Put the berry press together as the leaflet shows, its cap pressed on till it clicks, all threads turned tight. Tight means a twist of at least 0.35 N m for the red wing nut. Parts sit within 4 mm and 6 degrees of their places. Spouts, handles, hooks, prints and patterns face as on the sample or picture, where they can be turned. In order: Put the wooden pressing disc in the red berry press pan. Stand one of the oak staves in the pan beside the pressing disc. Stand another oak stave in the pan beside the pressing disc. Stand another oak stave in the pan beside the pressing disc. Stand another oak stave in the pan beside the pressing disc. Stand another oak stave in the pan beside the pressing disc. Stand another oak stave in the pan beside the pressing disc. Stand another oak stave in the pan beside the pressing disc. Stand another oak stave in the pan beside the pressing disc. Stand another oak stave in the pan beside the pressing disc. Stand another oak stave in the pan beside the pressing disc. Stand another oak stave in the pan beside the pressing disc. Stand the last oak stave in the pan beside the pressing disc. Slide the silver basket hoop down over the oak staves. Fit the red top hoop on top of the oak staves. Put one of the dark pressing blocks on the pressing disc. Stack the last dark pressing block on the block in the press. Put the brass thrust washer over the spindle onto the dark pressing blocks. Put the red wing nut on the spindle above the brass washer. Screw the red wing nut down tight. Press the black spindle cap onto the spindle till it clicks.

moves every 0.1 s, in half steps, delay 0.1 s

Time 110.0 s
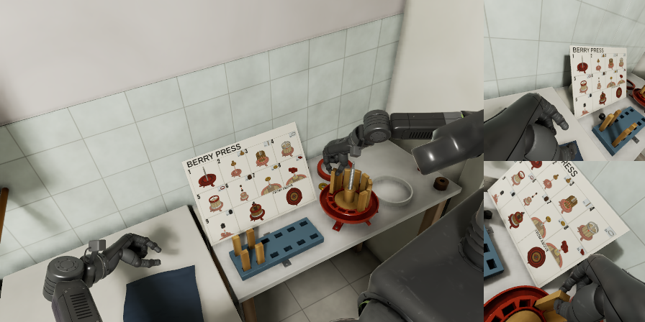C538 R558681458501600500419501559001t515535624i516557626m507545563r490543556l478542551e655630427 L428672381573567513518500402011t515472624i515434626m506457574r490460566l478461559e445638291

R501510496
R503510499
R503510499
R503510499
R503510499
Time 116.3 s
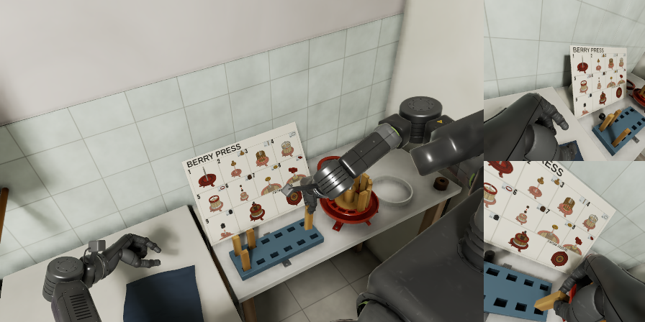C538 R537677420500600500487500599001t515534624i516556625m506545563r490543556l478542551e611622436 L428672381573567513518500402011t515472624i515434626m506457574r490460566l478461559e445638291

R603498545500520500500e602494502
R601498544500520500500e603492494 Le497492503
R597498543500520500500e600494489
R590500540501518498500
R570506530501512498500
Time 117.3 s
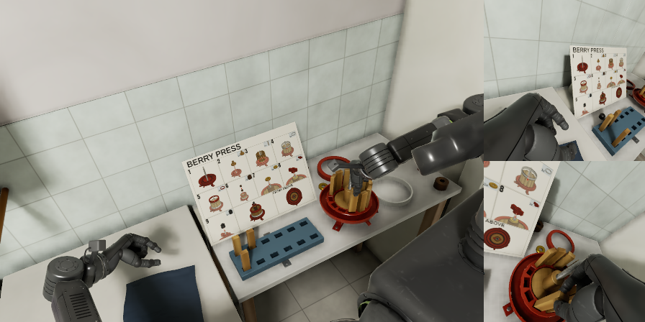C538 R569680435500600500509500600001t515534624i516556625m506545563r490543556l478542551e642623433 L428672381573567513518500402011t515472624i515434626m506457574r490460566l478461559e445637291

hold
R503500499500502500500
R502504501499504497500
R501510503499506497500
R502510501
R503510499
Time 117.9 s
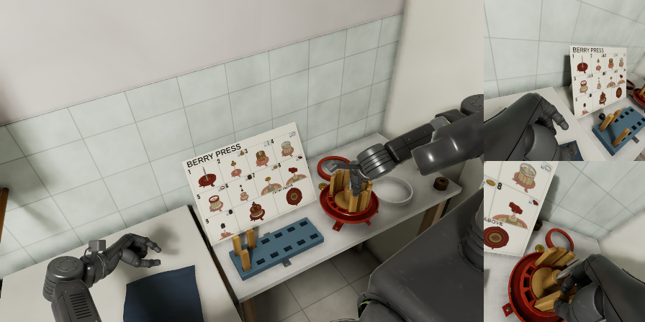C538 R569682436501600499511500599001t515534624i516556625m506545563r490543556l478542551e641624433 L428672381573567513518500402011t515472624i515434626m506457574r490460566l478461559e445637291

R503510499
R503512499
R503510499
R503510499
R502510501
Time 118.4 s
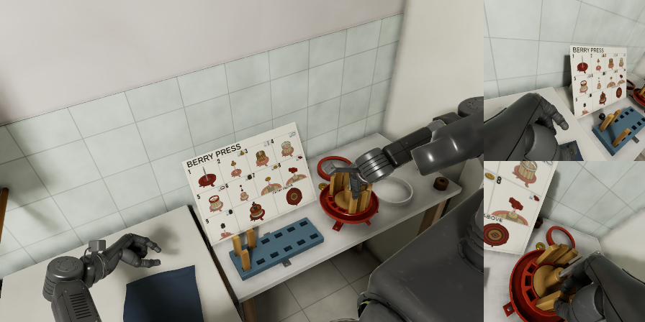C538 R569685435501600499512500599001t515534624i516556625m506545563r490543556l478542551e640625433 L428672381573567513518500402011t515472624i515434626m506457574r490460566l478461559e445637291

R502510501
hold
Rt503515495i502486495
hold
hold
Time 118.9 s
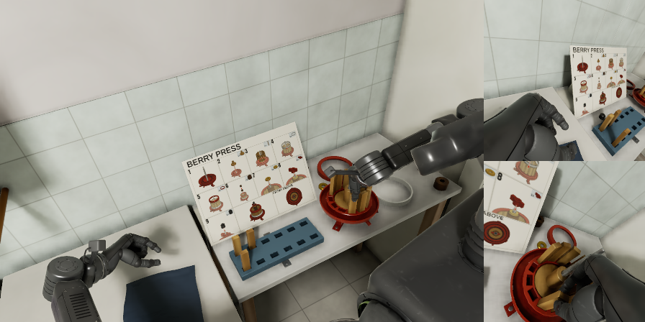C538 R569687436501600499512500599001t515534624i516556626m506545563r490543556l478542551e640626433 L428672381573567513518500402011t515472624i515434626m506457574r490460566l478461559e445637291

Rt501508498i501492498
R503500499t500501500i500499500
Rt500499500i500501500
R503498499t500498500i500501499
R503488499t500498499i500502499
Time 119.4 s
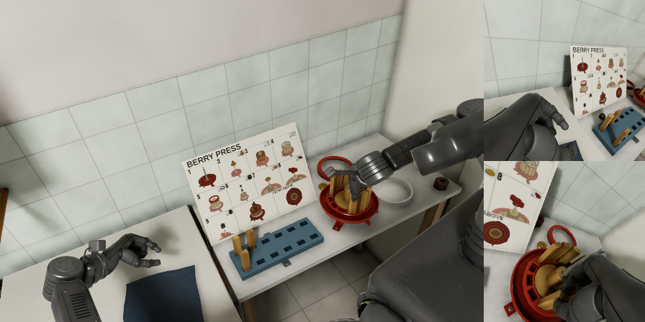C538 R569687436501600500512500599004t515533624i516558626m506545563r490543556l478542551e640626433 L428672381573567513518500402011t515472624i515434626m506457574r490460566l478461559e445637291

R497476497499498502500t500498500i500503500
R469472491499494502500t500495500i499508500m500500502r500499502l500499502e469484508
R436478482500488500500i499506500m500500504r500498506l500499503e432486515
R409488475500482500500t500498501m500500505r500499504l501497504e406492516
R396494470500480500500m500497506r500497504l501499505
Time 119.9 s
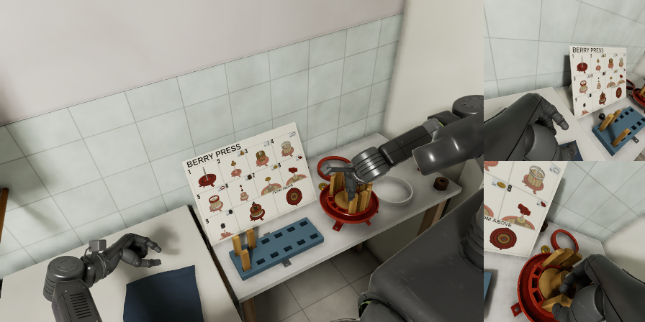C538 R560682433501600499506501600012t515528624i515564625m506545566r490541560l478541554e629623436 L428672381573567513518500402011t515472624i515434626m506457574r490460566l478461559e445637291

R392496470501478503500t500501500m500498505r500498504
R392498470501478503500m500500505l500500503
R396500470501480503500e403504491
R396500470499480502500m500500502r500500502l500500502e406496488
R394500469499478502500m500500502
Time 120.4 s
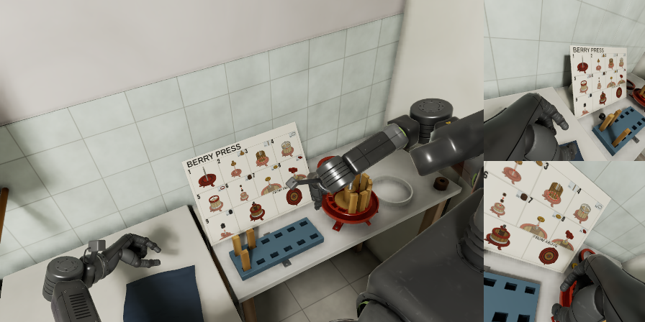C538 R533682426501600500488500599011t515528624i515565625m507544573r490539564l478539559e604624435 L428672381573567513518500402011t515472624i515434626m506457574r490460566l478461559e445637291

R393502471499478502500r500501501
R393502471501478503500r500501501
R393506471501480503500e413508465
R396514470501480503500e418504463
R398522470499480502500
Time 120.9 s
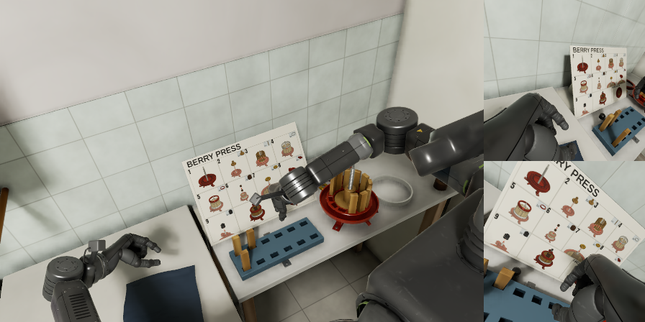C538 R505683418500600500470501595011t515528624i515565625m507543574r490540566l478539560e582625428 L428672381573567513518500402011t515472624i515434626m506457574r490460566l478461559e445637291

R414538474499480502500
R434544482501484503500t500502500i500497500
R465542491t500505500i501495500
R490532498i501495500
R502518501t500504500i501495500
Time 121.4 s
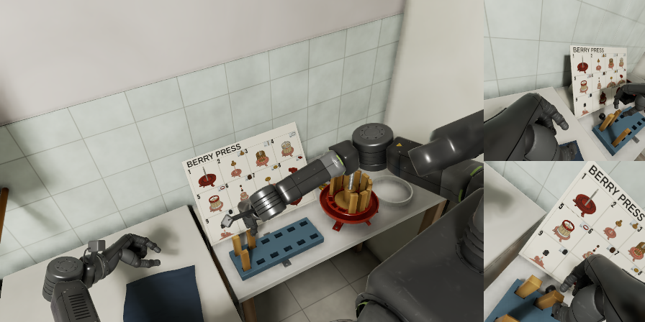C538 R487693414500600500458500591006t515531624i516562626m507543574r490540566l478539560e571631421 L428672381573567513518500402011t515472624i515434626m506457574r490460566l478461559e445637291

Rt499504500i500495500
Rt499504500i500495500
Rt500501499i500498499
Rt501506498i501493497m500500499r500500499l500500499
Rt502511496i502488495m500500497r500500497l501500497
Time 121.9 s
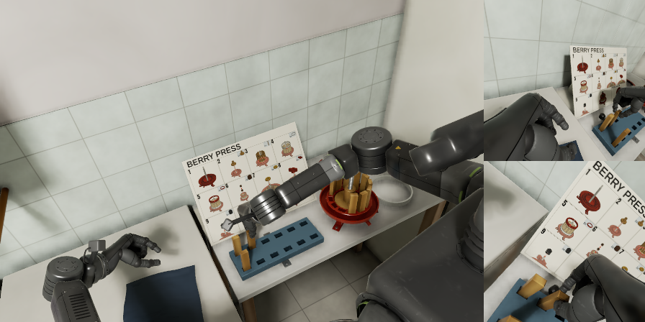C538 R487695414500600500458500591002t515534624i516558626m507544575r490540566l478539560e571632421 L428672381573567513518500402011t515472624i515434626m506457574r490460566l478461559e445637291

Rt502514495i503487495
Rm500500497r500500497
Rm500500497r500500497l500500498
Ri501487495m500500497l500500498
Rm500500497r500500497l500500498
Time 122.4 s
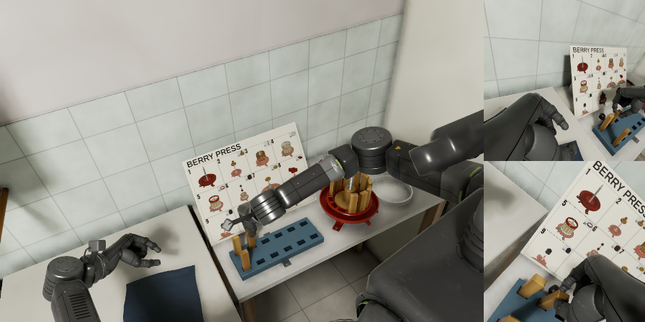C538 R487695414500600500458500591000t515535624i518557625m507544570r490540562l479540556e571632421 L428672381573567513518500402011t515472624i515434626m506457574r490460566l478461559e445637291

R503492499m500500497r500500497l501501498
R503482499
R503468499m500500497r500501497l500501498
R503458499e499474502
R515452506500494500500t502513496m500500497l500500498e514466514
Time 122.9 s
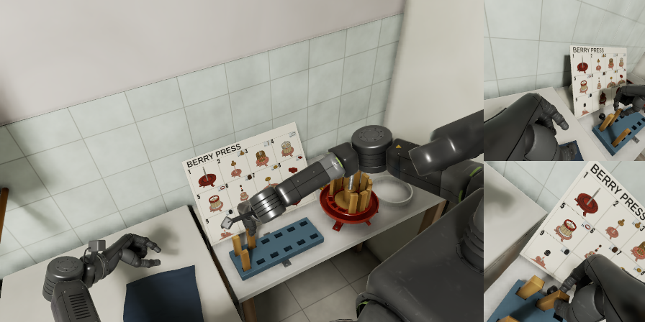C538 R487691414499600500458500591000t515535624i516557625m507544566r491541558l479541553e572629421 L428672381573567513518500402011t515472624i515434626m506457574r490460566l478461559e445637291

R534450517500486500500
R557454530498476499500m500501498r499501499l500501499
R575458539498466499500
R588468546500460500500
R591478547500460500500r500502499e621482541
